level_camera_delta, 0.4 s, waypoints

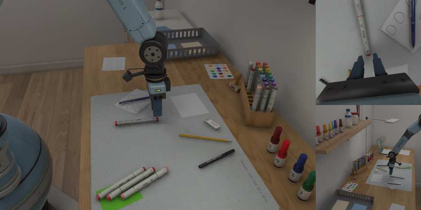R -6 537 719, 3 100 0, -16 0 99, 28. Camera 589, 0 58 81, 100 0 0

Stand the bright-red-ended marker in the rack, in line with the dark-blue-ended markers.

R497537498500500503500
